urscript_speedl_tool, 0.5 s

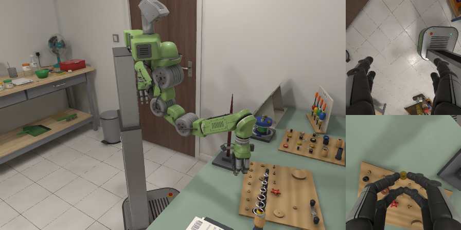R 280 710 942, 0 100 0, -4 0 100, 12, tips 19 -14 146, 18 15 147, -18 6 145, -18 -6 146. L -247 696 1837, 0 100 0, 26 0 -97, 126, tips 18 74 147, 18 -74 147, -18 -74 147, -18 74 147. Base. Camera 820, -1 41 91, 100 3 0

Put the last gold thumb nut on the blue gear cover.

speedl(in_tool([0.001, 0.000, 0.000, 0.00, 0.00, 0.00]), a=5) # right
rq_move(255) # right
set_thumb([0.000, 0.000, 0.000]) # right
set_index([0.000, 0.000, 0.000]) # right
set_middle([0.000, 0.000, 0.000]) # right
set_ring([0.000, 0.000, 0.000]) # right
speedl(in_tool([0.000, 0.000, 0.000, 0.00, 0.00, 0.00]), a=5) # left
rq_move(0) # left
set_thumb([0.000, 0.000, 0.000]) # left
set_index([0.000, 0.000, 0.000]) # left
set_middle([0.000, 0.000, 0.000]) # left
set_ring([0.000, 0.000, 0.000]) # left
set_base([-0.066, 0.282, -0.080])
